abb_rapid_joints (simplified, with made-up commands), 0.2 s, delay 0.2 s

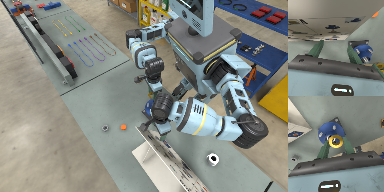R joints 118 -8 -81 83 94 -99 92, 395 130 188, 0 0 -100, 0 -100 0, 44. L joints 133 62 -98 107 -79 97 -137, 465 344 198, 0 1 -100, -2 -100 -1, 76. Torso joints 436. Base. Camera 653 604 882, -24 -55 -80, -92 40 0
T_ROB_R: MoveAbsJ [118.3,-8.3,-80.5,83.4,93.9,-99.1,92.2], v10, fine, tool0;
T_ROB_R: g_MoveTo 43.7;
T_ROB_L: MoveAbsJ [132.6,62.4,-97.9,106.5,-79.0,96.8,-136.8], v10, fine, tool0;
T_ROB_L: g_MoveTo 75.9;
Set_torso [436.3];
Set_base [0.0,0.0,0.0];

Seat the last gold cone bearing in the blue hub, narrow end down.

T_ROB_R: MoveAbsJ [118.7,-10.2,-80.1,82.1,94.0,-99.2,92.7], v40, fine, tool0;
T_ROB_R: g_MoveTo 33.8;
T_ROB_L: MoveAbsJ [132.6,62.5,-97.9,106.6,-79.0,96.8,-136.9], v10, fine, tool0;
Set_base [-0.1,0.0,0.0];
